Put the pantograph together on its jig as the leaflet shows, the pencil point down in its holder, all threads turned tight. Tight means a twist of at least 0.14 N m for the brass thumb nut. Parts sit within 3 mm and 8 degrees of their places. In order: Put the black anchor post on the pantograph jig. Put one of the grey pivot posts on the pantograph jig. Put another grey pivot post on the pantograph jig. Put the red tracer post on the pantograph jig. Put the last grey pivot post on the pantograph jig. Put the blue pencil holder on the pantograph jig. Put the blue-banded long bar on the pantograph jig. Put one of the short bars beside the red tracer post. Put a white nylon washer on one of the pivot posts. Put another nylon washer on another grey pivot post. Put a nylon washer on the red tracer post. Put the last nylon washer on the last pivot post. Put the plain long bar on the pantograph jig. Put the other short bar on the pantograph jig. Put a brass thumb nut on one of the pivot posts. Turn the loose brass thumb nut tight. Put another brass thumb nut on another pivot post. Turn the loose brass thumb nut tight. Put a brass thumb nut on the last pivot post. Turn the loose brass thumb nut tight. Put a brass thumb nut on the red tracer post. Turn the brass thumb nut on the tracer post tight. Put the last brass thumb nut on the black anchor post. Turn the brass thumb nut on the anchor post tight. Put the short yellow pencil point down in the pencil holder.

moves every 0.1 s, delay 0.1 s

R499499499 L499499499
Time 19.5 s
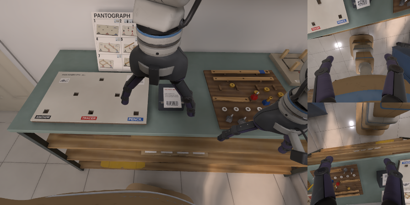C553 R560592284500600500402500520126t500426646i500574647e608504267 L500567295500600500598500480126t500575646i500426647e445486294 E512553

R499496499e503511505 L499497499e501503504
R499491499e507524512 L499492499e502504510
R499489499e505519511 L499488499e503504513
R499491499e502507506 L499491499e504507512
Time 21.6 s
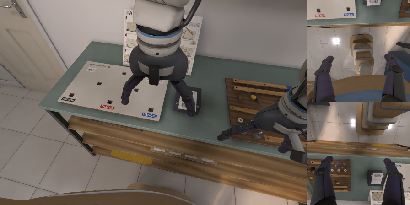C553 R560592284500600500402500520126t500426646i500574647e609513272 L500568295500600500598500480126t500575646i500426647e446492297 E512553

B492481569
B492480573
B492479575
B491478579
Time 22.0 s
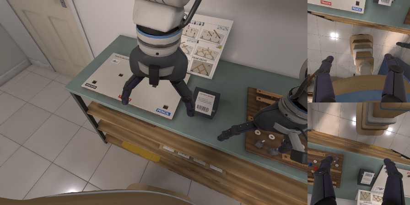C553 R560592284500600500402500520126t500426646i500574647e609513273 L500567295500600500598500480126t500575646i500426647e446492297 E512553

B491477581
B491477584
B490476587
B490476588
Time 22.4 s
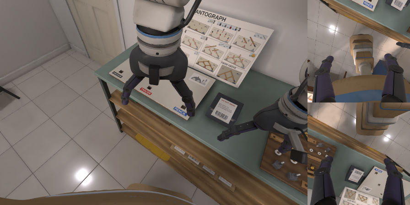C553 R560592284500600500402500520126t500426646i500574647e609513273 L500568295500600500598500480126t500575646i500426647e445492297 E512553

B490475589
B491476588
B491475589
B490475589
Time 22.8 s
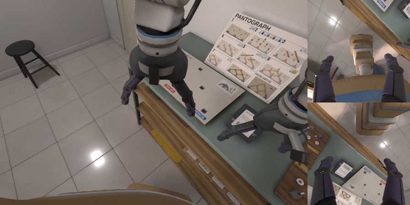C553 R560592284500600500402500520126t500426646i500574647e609513273 L500567295500600500598500480126t500575646i500426647e445492297 E512553

B490476588
B491476586
B491477582
B491478581
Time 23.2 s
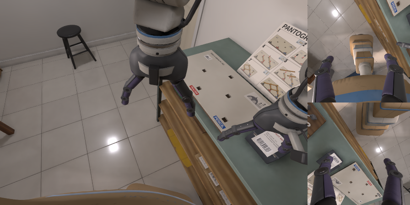C553 R560592284500600500402500520126t500426646i500574647e609513273 L500567295500600500598500480126t500575646i500426647e446492297 E512553

B491478579
B492479575
B492481570
B492482567
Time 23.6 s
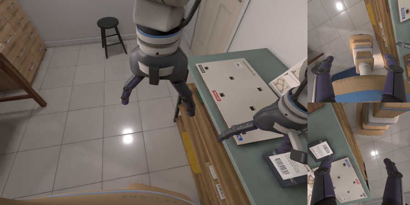C553 R560592284500600500402500520126t500426646i500574647e609513272 L500568295500600500598500480126t500575646i500426647e446492297 E512553

B493483562
B493484558
B494486550
B495487545
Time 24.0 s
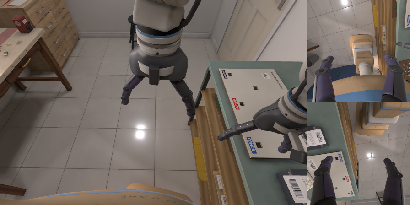C553 R560592284500600500402500520126t500426646i500574647e609513272 L500568295500600500598500480126t500575646i500426647e446492298 E512553

B495489541
B496491534
B496492529
B497494523
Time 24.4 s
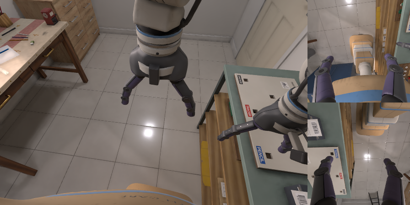C553 R560592284500600500402500520126t500426646i500574647e609513271 L500568295500600500598500480126t500575646i500426647e446492299 E512553

B498496515
B499498508
B499499503
B494499501
